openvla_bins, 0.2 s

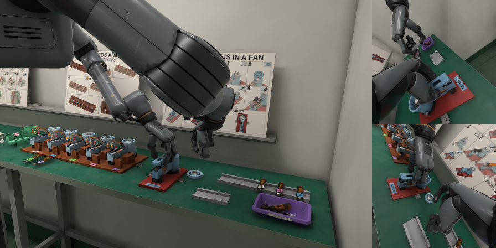R 48 99 843, -2 97 23, -19 -23 95, 16, tips 17 24 107, 26 69 109, 6 44 75, -13 40 66. L -87 125 924, -2 98 21, -92 -10 38, 19, tips 16 -30 123, 25 -65 124, 6 -66 124, -14 -42 57. Base. Camera 418, 2 -97 -23

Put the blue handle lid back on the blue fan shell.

128 128 128 128 128 128 44 128 128 128 128 128 128 128 128 128 128 128 128 128 133 129 128 128 128 12 128 128 128 128 128 128 128 128 128 128 128 128 128 128 128
